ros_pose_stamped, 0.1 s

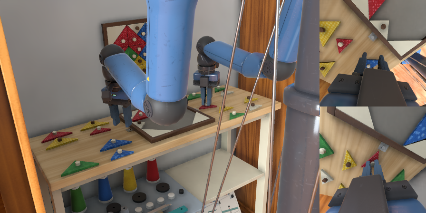R 491 -202 24, 0 0 -100, 80 60 0, 12. L 458 184 59, 4 -6 -100, -83 -56 0, 36. Base. Camera -443 573 490, 80 -48 -37, -53 -85 -6
right_pose: {position: {x: 0.4909, y: -0.2020, z: 0.0243}, orientation: {x: 0.446, y: 0.895, z: 0.001, w: 0.002}}
right_gripper: {position: 0.0121}
left_pose: {position: {x: 0.4583, y: 0.1840, z: 0.0587}, orientation: {x: 0.882, y: -0.470, z: 0.031, w: 0.017}}
left_gripper: {position: 0.0355}
base: {forward: 0.0000, left: 0.0000, turn_left: 0.000}

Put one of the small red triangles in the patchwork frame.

right_pose: {position: {x: 0.4902, y: -0.2010, z: 0.0370}, orientation: {x: 0.447, y: 0.895, z: 0.001, w: 0.002}}
right_gripper: {position: 0.0000}
left_pose: {position: {x: 0.4557, y: 0.1892, z: 0.0584}, orientation: {x: 0.888, y: -0.458, z: 0.031, w: 0.017}}
base: {forward: 0.0000, left: -0.0001, turn_left: 0.000}
